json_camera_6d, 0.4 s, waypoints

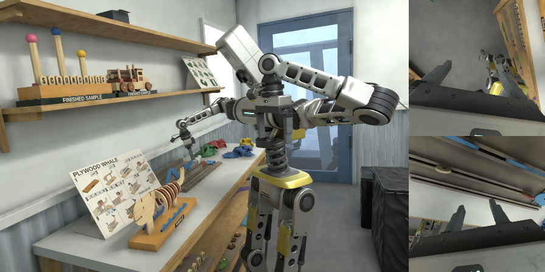R -73 126 1655, 29 94 19, -11 -16 98, 56. L 207 1 810, 9 98 18, -41 -13 90, 110. Base. Camera 553, -9 -98 -18
{"right": {"position": [-0.073, 0.126, 1.655], "rotation": [-0.949, 0.310, -0.057, -0.112, -0.162, 0.980], "gripper": 0.056}, "left": {"position": [0.207, 0.001, 0.810], "rotation": [-0.906, 0.152, -0.395, -0.414, -0.126, 0.901], "gripper": 0.110}, "base": [0.000, 0.000, 0.000]}

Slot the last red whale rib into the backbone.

{"right": {"position": [-0.027, 0.137, 1.797], "rotation": [-0.924, 0.241, 0.297, 0.253, -0.197, 0.947], "gripper": 0.056}, "left": {"position": [0.207, 0.002, 0.810], "rotation": [-0.906, 0.153, -0.395, -0.414, -0.126, 0.901], "gripper": 0.110}, "base": [0.000, 0.000, 0.000]}
